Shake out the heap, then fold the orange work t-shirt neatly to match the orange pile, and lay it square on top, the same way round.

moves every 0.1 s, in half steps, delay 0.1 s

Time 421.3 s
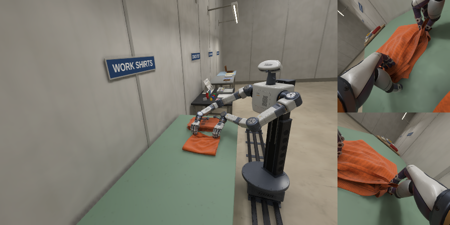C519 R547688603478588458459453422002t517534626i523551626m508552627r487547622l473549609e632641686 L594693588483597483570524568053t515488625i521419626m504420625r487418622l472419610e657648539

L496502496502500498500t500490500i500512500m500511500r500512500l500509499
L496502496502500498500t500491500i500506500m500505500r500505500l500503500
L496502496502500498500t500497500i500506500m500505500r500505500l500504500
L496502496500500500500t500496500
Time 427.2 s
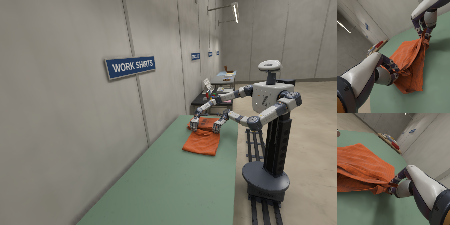C519 R546678601481591464457459419002t517534626i523551626m508552627r487547622l473549609e628632687 L591679584467591476574541554000t513458623i517444626m504444626r487452621l472450610e654641530

Lt506472486i503521491m501511494
R500500500
hold
L500500500
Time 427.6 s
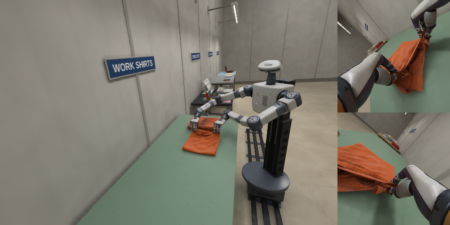C519 R546678601481591464457459419002t517534626i523551626m508552627r487547622l473549609e628632687 L591679584467591476574541554000t514459623i518445626m505444626r487452621l472450610e654641530

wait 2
R500502500 L500502502
R500504500 L500508502500498500500
R502508502 L500514504
R502510502498500502500 L503518506502496498500
R502512502 L503520506502496498500
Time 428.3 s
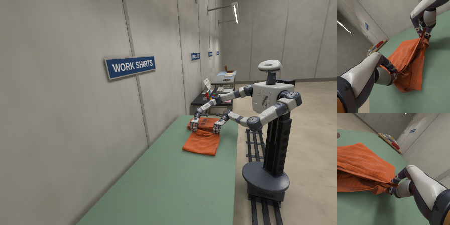C519 R546680601481591464457459420002t517534626i523551626m508552627r487547622l473549609e629633687 L592681584468592476573540555000t514459623i518445626m505444626r487452621l472450610e654642532

R502512502 L503522506502496498500
R502512502498500500500 L503524506502496498500
R502512502 L503524506
R500512502498500502500 L501522506500496500500
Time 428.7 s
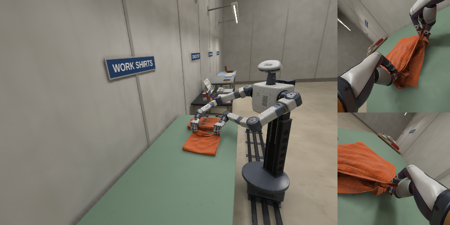C519 R547682602480591462457458420002t517534626i523551626m508552627r487547622l473549609e630635687 L592686586470592476572538557000t514459623i518445626m505444626r487452621l472450610e655645534

R500514502498500502500 L501522506500496498500e501504514
R502512502 L502518504502496498500e501502510
R502508502498500500500 L500514502
R500504502 L500510502
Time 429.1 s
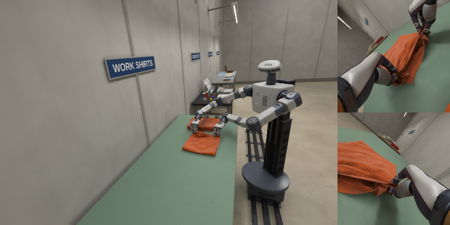C519 R547684602479590461458456421002t517534626i523551626m508552627r487547622l473549609e630637686 L592690586471593476571537559000t514459623i518445626m505444626r487452621l472450610e656646536

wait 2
R500500500
hold
Lt505474487i501519492m500510495r500499501l500499500
Lt503492497i502503498m499496499r499486503l497489503
Lt501522503i502483501m499478501r499468503l496472502
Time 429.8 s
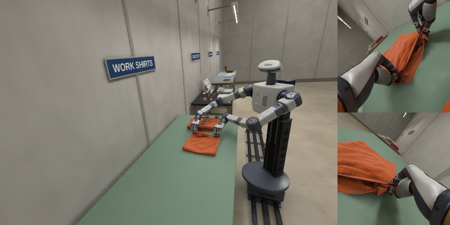C519 R547685602479590461458456421002t517534626i523551626m508552627r487547622l473549609e631637686 L592690587471593476571537559000t514459623i520445626m505444626r487451622l472450610e656646537

Lt501539501i501464499m500467499r498460500l500461498
Lt500543500i500464499m500472499r501474498l503470496
Lt500524498i500478498m500483498r502489498
Lt500508499i500494499m500494499r502494498l502494498
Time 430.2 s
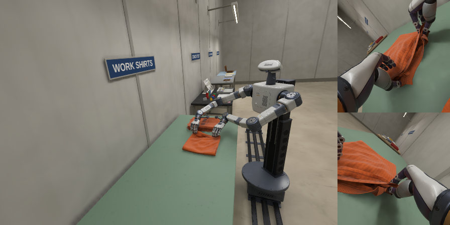C519 R547685602479590461458456421002t517534626i523551626m508552627r487547622l473549609e631637686 L592690587471593476571537559071t515496625i521410626m504411626r486412623l471410609e656646536

Lt501500500m500498500l501497499
Lt500499500
hold
Lt499500500
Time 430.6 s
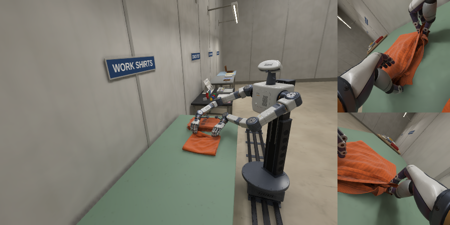C519 R547685602479590461458456421002t517534626i523551626m508552627r487547622l473549609e631637686 L592690587471593476571537559076t515499624i521408625m504408625r487408621l473406608e656646536

hold
L502498500500498500500
L502498500502498498500
L502496502
L502494502504498496500
L502492502505498493500
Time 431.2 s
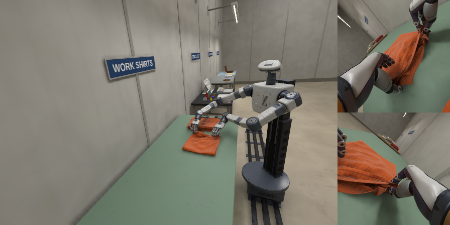C519 R547685602479590461458456421002t517534626i523551626m508552627r487547622l473549609e631637686 L593689587473594477571535561076t515499624i521408625m504408625r487408621l473406608e656646537

L502492502507498493500
L504492502505498493500
L504492502505498493500
L502490502505498493500
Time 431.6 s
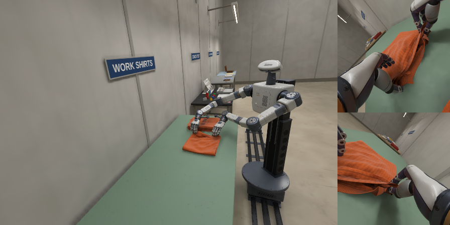C519 R547685602479590461458456421002t517534626i523551626m508552627r487547622l473549609e631637686 L594688588479596481572528563076t515499624i521408625m504408625r487408621l473406608e656645536

L502490502505498491500
L502492502505498491500
L502492500505498493500e494488497
L500490498505498493500e491484493
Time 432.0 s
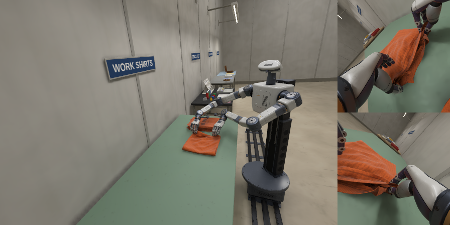C519 R547685602479590461458456421002t517534626i523551626m508552627r487547622l473549609e631637686 L594686588484597485572522566076t515499624i521408625m504408625r487407621l473406608e655644536

L500490498505498493500e491482491
L500490498507498493500e491484493
L500490498508498495500e491482491
L500490496506498495500e491482493
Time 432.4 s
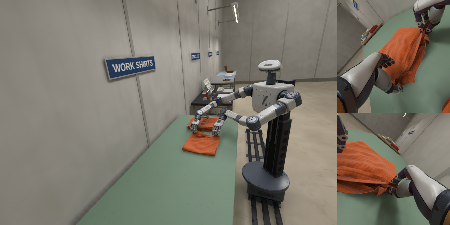C519 R547685602479590461458456421002t517534626i523551626m508552627r487547622l473549609e631637686 L594684588488599489572517567076t515499624i521408625m504408625r487407621l473406608e653641534

L500490498505498493500e491482495
L500492498505498493500e491482495
L500494498504498496500e491482495
L500494498502498496500e494486497
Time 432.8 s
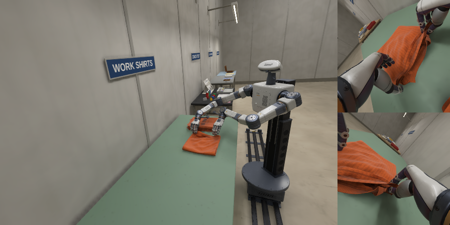C519 R547685602479590461458456421002t517534626i523551626m508552627r487547622l473549609e631637686 L595682587492599492572512569076t515499624i521408625m504408625r487407621l473406608e652637533

Le496490498
hold
hold
hold
